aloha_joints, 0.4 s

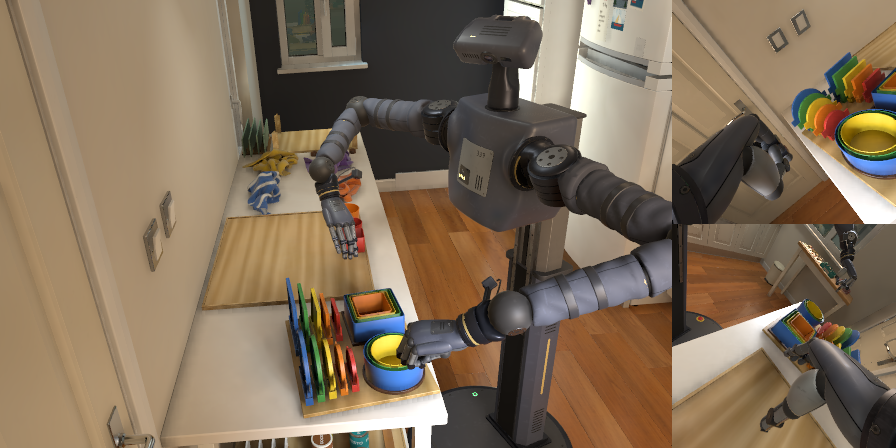R joints 78 74 -97 119 111 -50 -62, 381 -221 124, 2 3 -100, -4 100 2, 96, tips 15 -10 124, 21 103 125, 4 104 126, -13 104 122, -28 103 103. L joints 62 91 -83 114 115 -18 -32, 480 343 173, 23 -25 -94, -82 48 -33, 0, tips 21 -44 80, 17 -47 124, 6 -43 75, -10 -40 66, -22 -38 60. Torso joints 787. Base. Camera 894 1074 894, -32 -84 -45, -92 38 -5
[1.083, 1.591, -1.441, 1.986, 2.008, -0.316, -0.559, 0.00, 0.021, -0.044, 0.080, 0.017, -0.047, 0.124, 0.006, -0.043, 0.075, -0.010, -0.040, 0.066, -0.022, -0.038, 0.060, 1.355, 1.286, -1.699, 2.080, 1.934, -0.875, -1.074, 1.00, 0.015, -0.010, 0.124, 0.021, 0.103, 0.125, 0.004, 0.104, 0.126, -0.013, 0.104, 0.122, -0.028, 0.103, 0.103, 0.787, 0.000, 0.000, 0.000]

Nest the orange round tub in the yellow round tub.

[1.083, 1.592, -1.441, 1.987, 2.005, -0.316, -0.557, 0.00, 0.021, -0.044, 0.080, 0.017, -0.048, 0.125, 0.006, -0.043, 0.075, -0.010, -0.040, 0.066, -0.022, -0.038, 0.060, 1.295, 1.504, -1.663, 2.028, 2.078, -1.060, -1.468, 1.00, 0.015, -0.010, 0.124, 0.021, 0.103, 0.125, 0.004, 0.104, 0.126, -0.013, 0.104, 0.122, -0.028, 0.103, 0.103, 0.787, 0.000, 0.000, 0.000]
